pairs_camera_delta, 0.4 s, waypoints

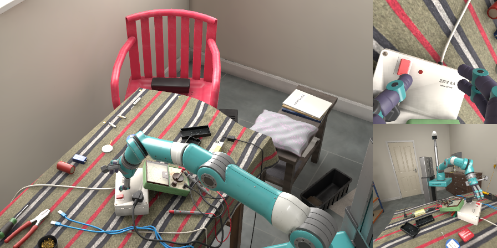R -224 181 1804, -39 51 77, -40 -84 36, 50, tips 0 -33 122, 10 31 123, -10 32 123. Camera 1430, -1 -76 -65

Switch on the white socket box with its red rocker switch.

position x=+0 y=+20 z=+18 grip=+1 thumb thumb_x=+0 thumb_y=-1 thumb_z=+0 index index_x=+0 index_y=+0 index_z=+0 middle middle_x=+0 middle_y=+0 middle_z=+0
